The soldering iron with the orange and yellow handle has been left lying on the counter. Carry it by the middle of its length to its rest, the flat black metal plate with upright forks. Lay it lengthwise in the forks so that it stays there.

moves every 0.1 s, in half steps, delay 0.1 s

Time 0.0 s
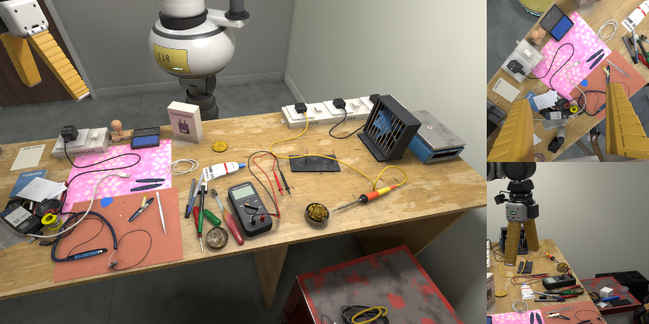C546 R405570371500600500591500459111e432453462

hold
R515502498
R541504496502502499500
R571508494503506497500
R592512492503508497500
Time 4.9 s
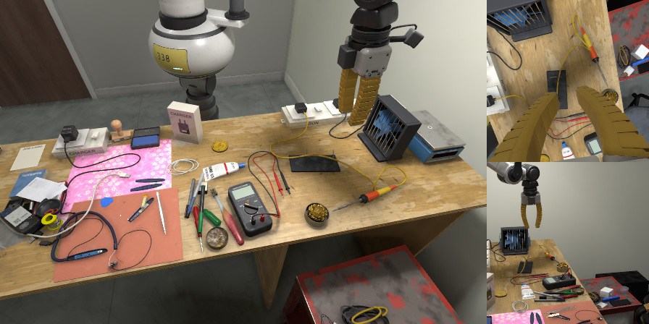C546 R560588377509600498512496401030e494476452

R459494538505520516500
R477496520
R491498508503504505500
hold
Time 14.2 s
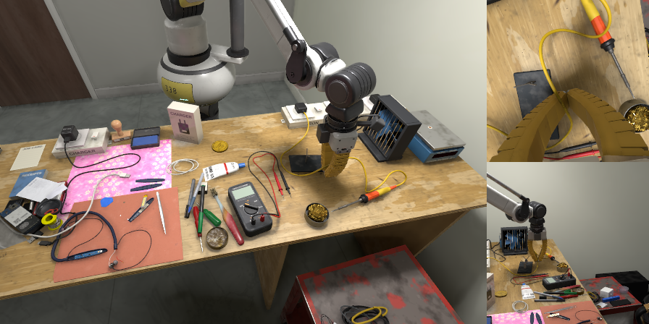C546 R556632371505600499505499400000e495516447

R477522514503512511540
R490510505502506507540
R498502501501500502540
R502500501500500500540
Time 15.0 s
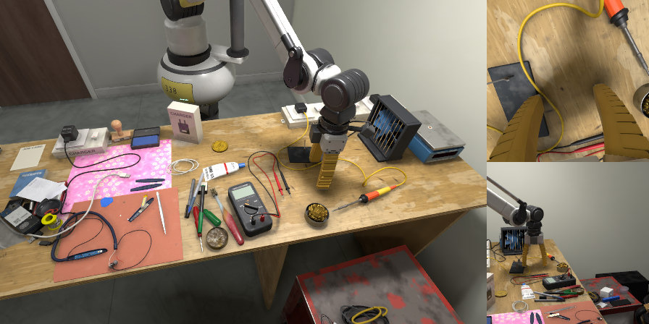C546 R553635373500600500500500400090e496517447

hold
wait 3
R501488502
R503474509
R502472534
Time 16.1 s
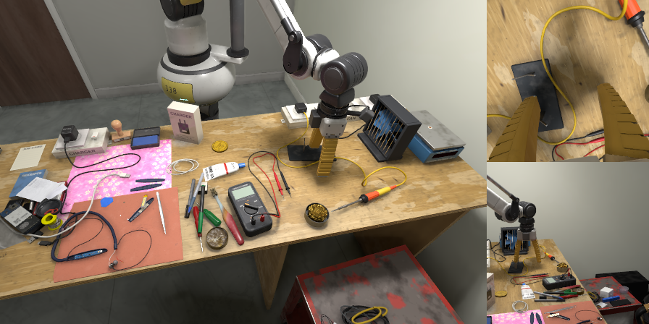C546 R553630383500600499500499400090e495509453

R500524542
R501526519
R499522504
R500512487
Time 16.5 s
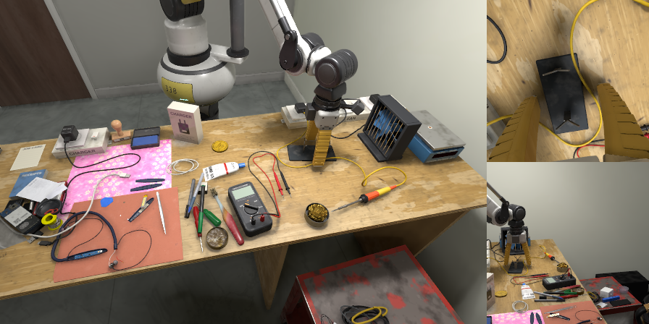C546 R553634393500600499500499400090e496506456

R500504473
R500500460
R500500452
R500502452
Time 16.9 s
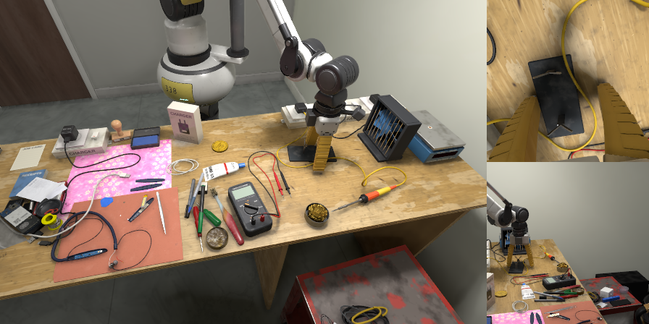C546 R553635389500600500500500400090e497509454

R501502461
R501500475
hold
hold
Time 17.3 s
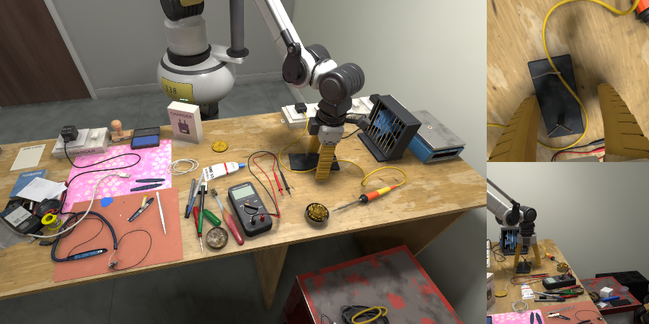C546 R553635381500600501500501400090e496514450

hold
R499478502
R501454502
R513432500497496495500
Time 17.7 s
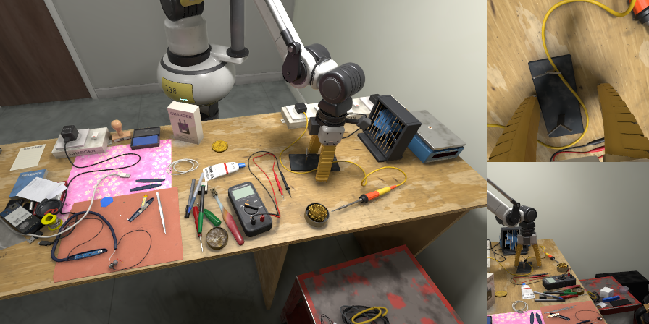C546 R553634381500600500500500400090e496512451

R528424490497492489460
R550428467498486487460
R568440441498480485460
R580466424498472485500
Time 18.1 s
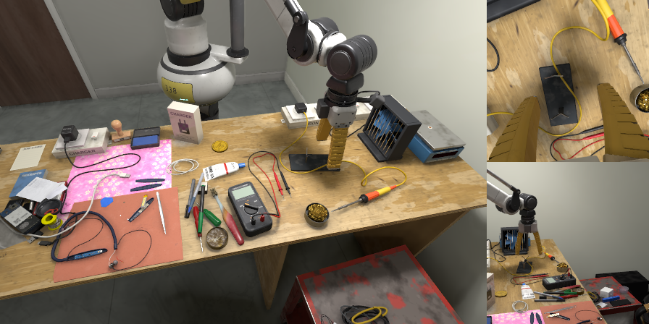C546 R560618377507600499507499400088e494509452

R581482418496468484460
R576498421496468484482
R573510426497468482500
R556520440499472481500
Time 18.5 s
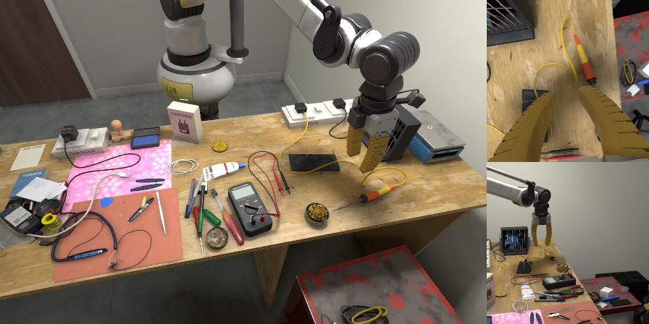C546 R576614361516599501528497404039e500528443

R541522456499478483500
R522516475499488489500
R509508490
hold
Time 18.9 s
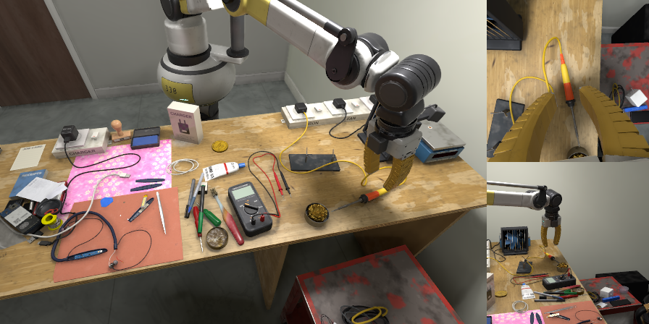C546 R583617353524597504540494408039e501541439

R500500500499500498500
R500500500
hold
R501504498500500500492
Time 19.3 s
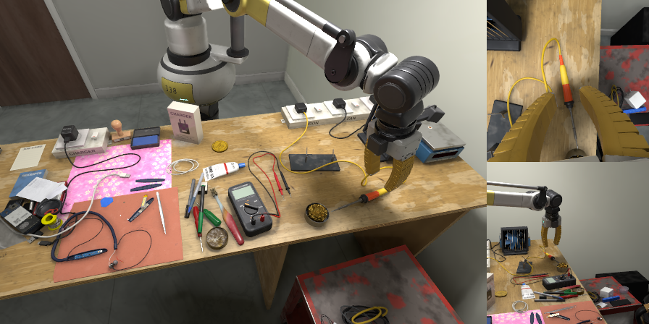C546 R583617353525597503540493409039e501541439

R501522496
R502542492501500498500
R503558490
R502558494
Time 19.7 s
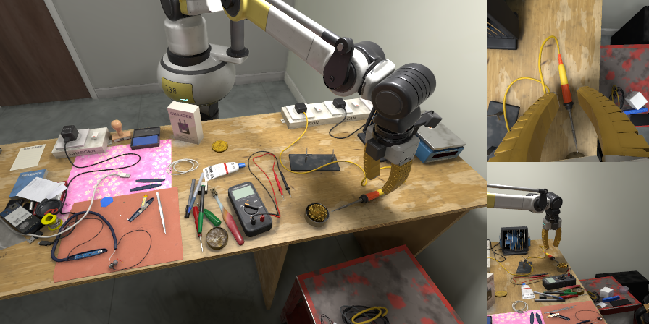C546 R584622352526597504540493409031e501544438

R499552502
R498546508501500498500
R498534508
R496524505
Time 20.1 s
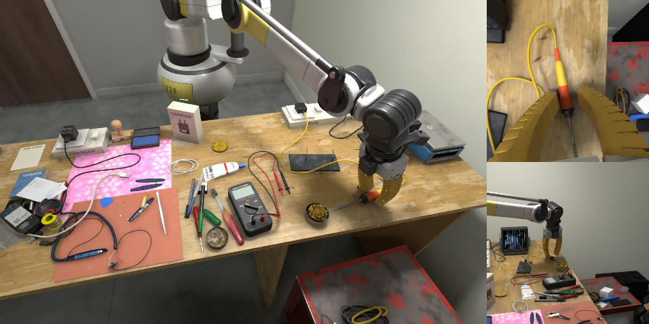C546 R584632352527596504540493409031e501550437

R498512501
hold
R501502498499500502480
hold
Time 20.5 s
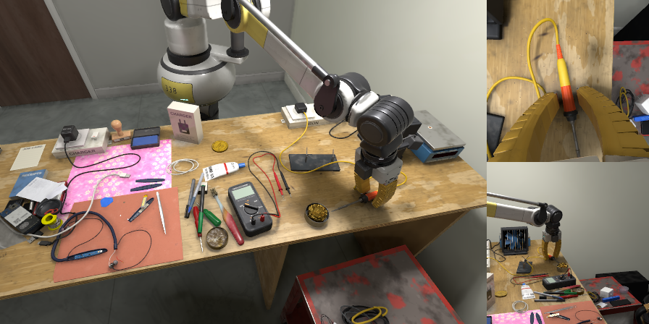C546 R583635353527596504540493408031e501550437

R500502500500500500500
hold
R501502498
hold
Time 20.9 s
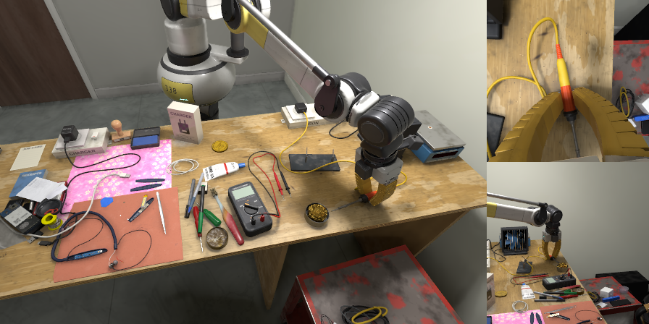C546 R583635353527596504540493408016e501550437

hold
hold
R496482505502502501500
R492460514504506499500
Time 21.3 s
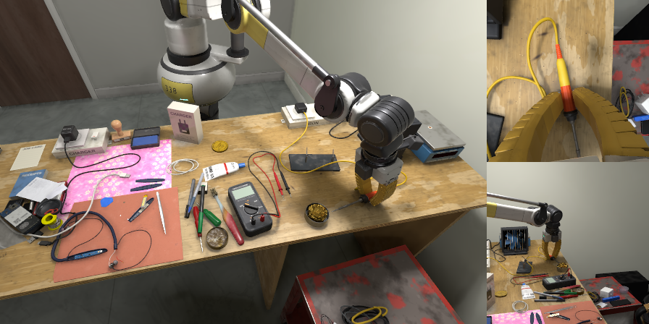C546 R583635353527596504540493408016e501550437

R488434526504510499500
R485422537504514499500
R476422551504520499500
R461430566504524499500
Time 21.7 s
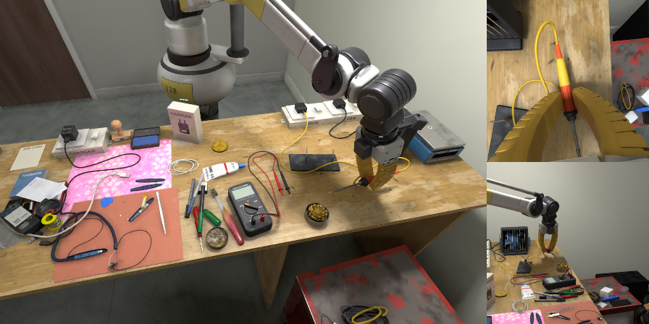C546 R581622359528596504532495405016e499534440

R447450578505526497500
R438474581504528499500
R436502574506526500500
R435522568506524500500
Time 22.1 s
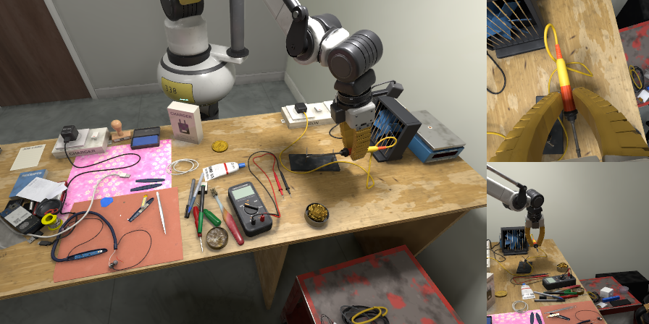C546 R570614374530595500513496401016e492508451

R442530553506522500500
R454526536504518499500
R474516517
hold
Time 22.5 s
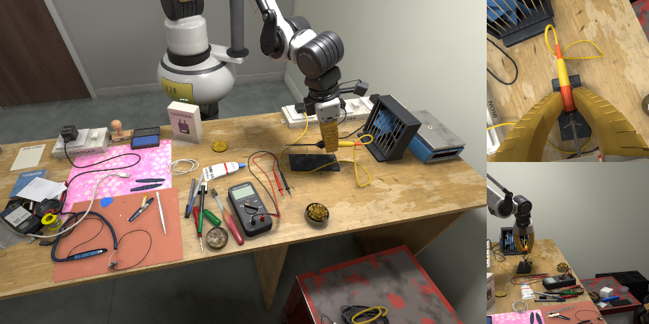C546 R559619385532595499498499400016e487499457

R498502499502500501500
hold
hold
R502514501
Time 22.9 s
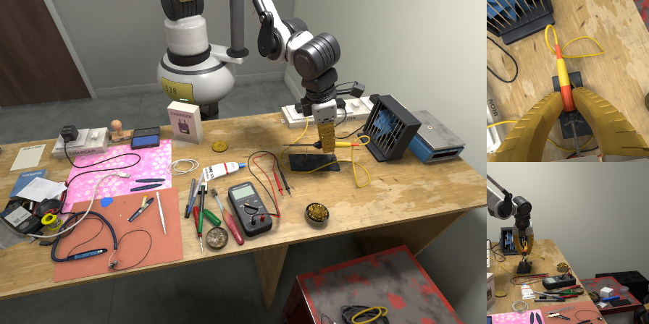C546 R558619385531595500498500400016e486499456

R502530501500502500500
R502538499
R501536498
R500528500501500498500
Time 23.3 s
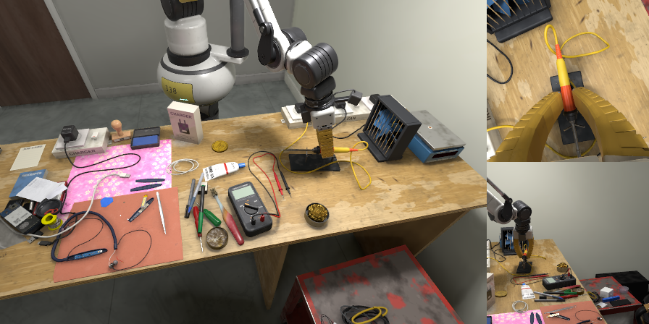C546 R559626385532595499497500400016e488502454

R500518500
R500508500500500500500
hold
hold
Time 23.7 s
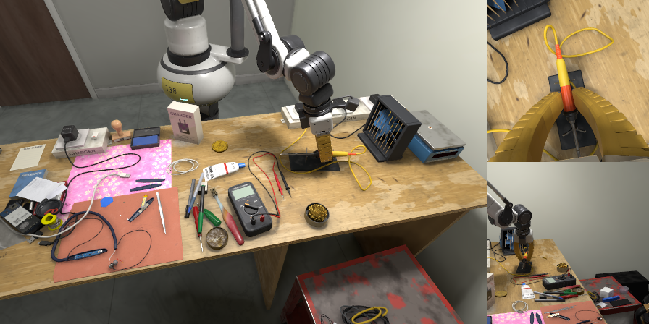C546 R559628385532595499497500400016e489504453

R500502500500500500523
hold
hold
hold
hold
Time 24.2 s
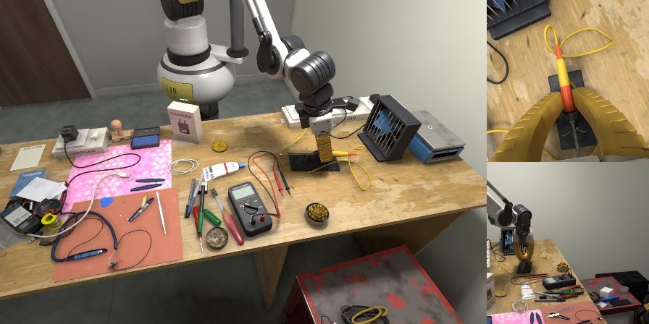C546 R559629385532595499497500400023e489504453

hold
hold
hold
R500488500
R498468499
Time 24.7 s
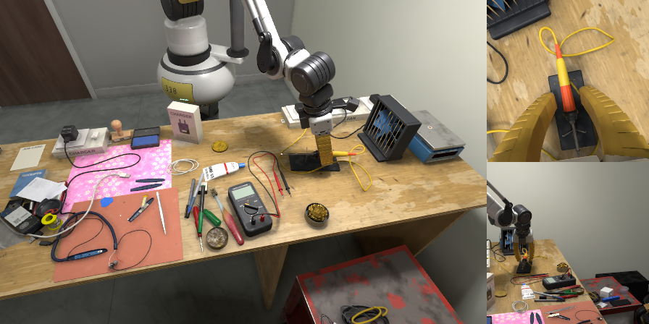C546 R559628385532595499497500400039e489503453

R498442499
R500420500
R500414500
R499426502
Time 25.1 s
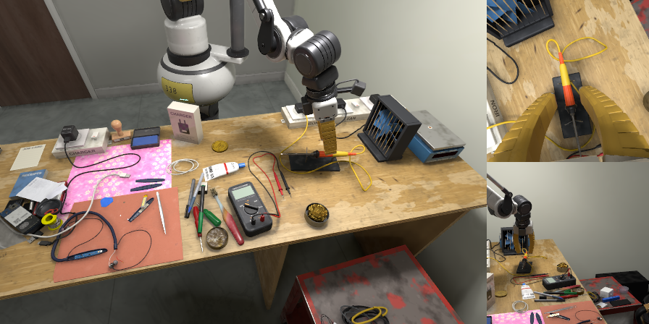C546 R558614385532595499497500400039e485496458

R500450500
R502476501
hold
hold
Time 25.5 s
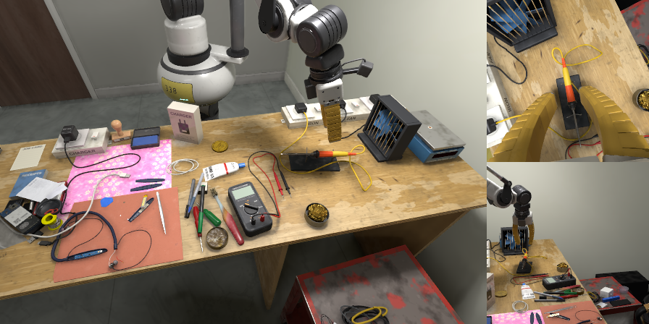C546 R559607385532595499497500400039e483493461

hold
hold
hold
hold
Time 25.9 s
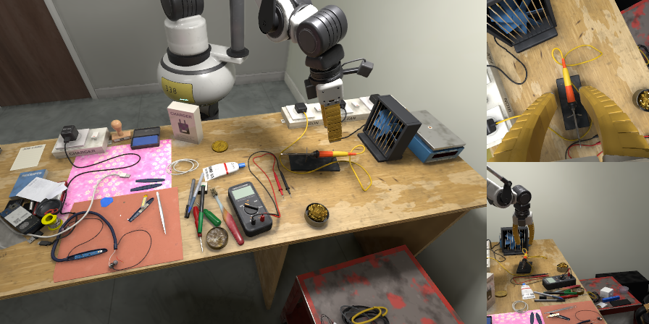C546 R559607385532595499497500400039e483493461

hold
hold
hold
hold
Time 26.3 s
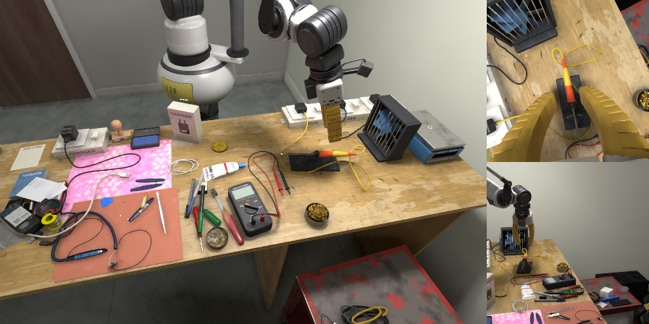C546 R559607385532595499497500400039e483493461

done
